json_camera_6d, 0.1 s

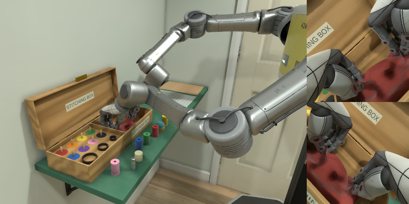R -101 71 1019, -6 92 39, -98 -13 14, 0, tips 17 43 135, 25 55 136, 6 55 136, -11 51 132. L -162 114 917, -8 90 43, 80 31 -51, 0, tips 18 -48 132, 24 -63 135, 6 -59 135, -11 -58 131. Base. Camera 498, 3 -92 -39
{"right": {"position": [-0.101, 0.071, 1.019], "rotation": [-0.179, 0.377, -0.909, -0.982, -0.127, 0.140], "gripper": 0.000, "thumb": [0.017, 0.043, 0.135], "index": [0.025, 0.055, 0.136], "middle": [0.006, 0.055, 0.136], "ring": [-0.011, 0.051, 0.132]}, "left": {"position": [-0.162, 0.114, 0.917], "rotation": [0.590, -0.300, 0.749, 0.803, 0.312, -0.508], "gripper": 0.000, "thumb": [0.018, -0.048, 0.132], "index": [0.024, -0.063, 0.135], "middle": [0.006, -0.059, 0.135], "ring": [-0.011, -0.058, 0.131]}, "base": [0.000, 0.000, 0.000]}

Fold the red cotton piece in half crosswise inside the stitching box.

{"right": {"position": [-0.100, 0.066, 1.017], "rotation": [-0.179, 0.378, -0.909, -0.982, -0.127, 0.140], "gripper": 0.000, "thumb": [0.019, 0.064, 0.127], "index": [0.022, 0.042, 0.131], "middle": [0.006, 0.050, 0.133], "ring": [-0.011, 0.051, 0.132]}, "left": {"position": [-0.162, 0.114, 0.917], "rotation": [0.590, -0.300, 0.749, 0.803, 0.312, -0.508], "gripper": 0.000, "thumb": [0.018, -0.059, 0.128], "index": [0.023, -0.056, 0.132], "middle": [0.006, -0.056, 0.133], "ring": [-0.011, -0.057, 0.131]}, "base": [0.000, 0.000, 0.000]}
